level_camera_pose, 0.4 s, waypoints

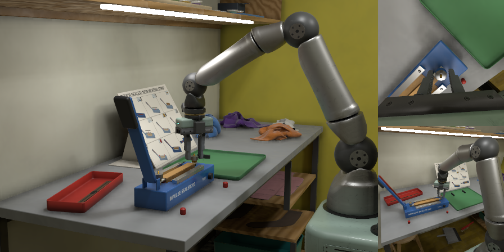R 18 359 1577, 0 100 0, 91 0 42, 33. Camera 452, 0 17 99, 100 -1 0
R505590644500600500591500542033

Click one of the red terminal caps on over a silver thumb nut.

R505584644500600500589500546033
